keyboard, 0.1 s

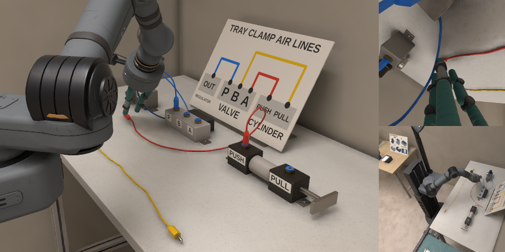R -171 435 1166, -31 79 53, 40 61 -68, 28. Camera 1334, 0 39 92, 100 0 0

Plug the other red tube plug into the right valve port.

> a3 f4 w4
